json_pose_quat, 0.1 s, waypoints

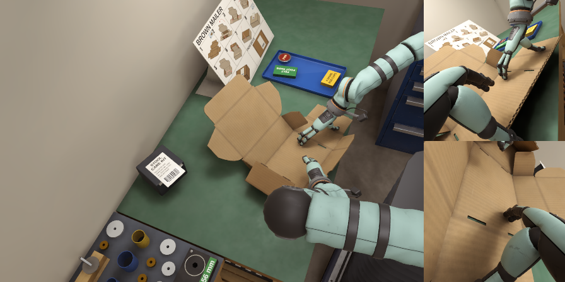R 427 -154 -3, 2 1 -100, 58 82 2, 81, tips 13 -31 89, 17 110 90, 3 111 90. L 371 23 58, 8 -37 -93, -74 60 -30, 81, tips 13 11 103, 18 -89 104, 3 -90 105. Base. Camera 247 565 996, 41 -43 -81, -83 -54 -13
{"right": {"position": [0.427, -0.154, -0.003], "rotation": [0.006, 0.303, 0.953, 0.008], "gripper": 0.081, "thumb": [0.013, -0.031, 0.089], "index": [0.017, 0.110, 0.090], "middle": [0.003, 0.111, 0.090]}, "left": {"position": [0.371, 0.023, 0.058], "rotation": [0.043, 0.408, -0.893, 0.186], "gripper": 0.081, "thumb": [0.013, 0.011, 0.103], "index": [0.018, -0.089, 0.104], "middle": [0.003, -0.090, 0.105]}, "base": [0.000, 0.000, 0.000]}

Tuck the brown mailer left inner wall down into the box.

{"right": {"position": [0.426, -0.154, -0.011], "rotation": [0.000, 0.303, 0.953, -0.001], "middle": [0.003, 0.103, 0.095]}, "left": {"position": [0.386, 0.016, 0.060], "rotation": [0.114, 0.400, -0.903, 0.109]}}
